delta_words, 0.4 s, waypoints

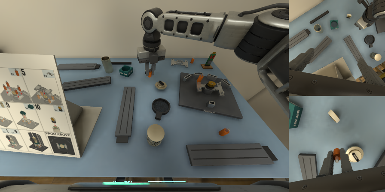R 27 292 397, 0 100 1, 97 0 25, 17. L -197 3 347, 18 97 18, 70 0 -71, 110. Base. Head 0 50. Camera 365, 0 77 64, 100 0 0

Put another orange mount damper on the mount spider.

R right 141 up 26 near 58 tipaway 0 close 5 L right 0 B500500500
